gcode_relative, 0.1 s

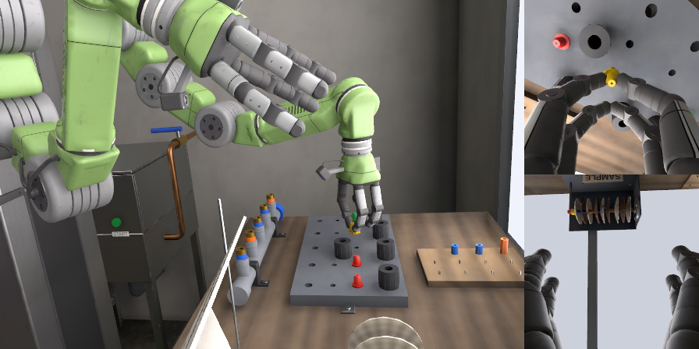R 568 -362 367, 82 0 -57, 0 100 0, 126, tips 18 -74 147, 18 74 147, -18 74 147, -18 -74 147. L 609 71 56, 0 0 -100, -51 86 -1, 7, tips 18 11 146, 18 -12 146, -18 -6 146, -18 5 146. Base. Camera 613 -794 409, -22 94 -26, 97 20 -10

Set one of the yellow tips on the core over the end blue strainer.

T2 G91 G1 X-14.0 Y-10.7 Z9.2 A0.0 B0.0 C0.0 S0.0
